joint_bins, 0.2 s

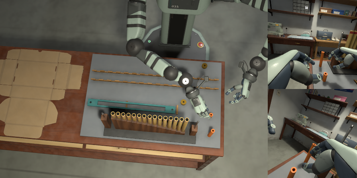R joints 65 5 113 73 23 37 -79, 620 157 115, 20 54 -82, 92 18 35, 19, tips 12 17 104, 13 62 106, 5 36 62, -9 34 55. L joints 134 45 -8 113 -42 14 -10, 544 251 146, 33 -77 -54, -94 -33 -10, 20, tips 13 -17 104, 13 -62 105, 5 -37 62, -9 -34 55. Torso joints 675. Base. Camera 1066 -74 1664, -33 -8 -94, -10 99 -5

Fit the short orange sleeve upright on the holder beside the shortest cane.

115 127 141 124 127 112 150 62 128 128 128 128 128 128 128 128 128 128 128 128 128 128 128 128 128 128 128 62 128 128 128 128 128 128 128 128 128 128 128 128 128 128 128 128
